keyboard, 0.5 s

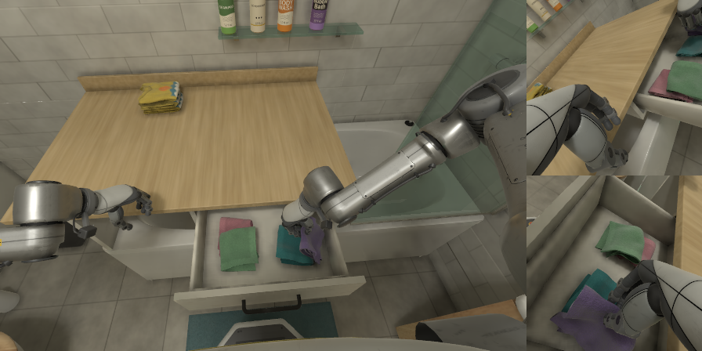R 127 696 317, 40 91 -5, -91 40 9, 6, tips 17 39 134, 25 61 135, 7 62 135, -11 57 132. L -350 590 308, -2 100 -5, -50 -5 -87, 39, tips 14 -23 135, 25 -79 135, 7 -79 135, -12 -79 131. Base. Head -5 52. Camera 1512, 0 79 61, 100 0 0

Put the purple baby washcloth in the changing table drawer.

R> a5 f1 w1 x6
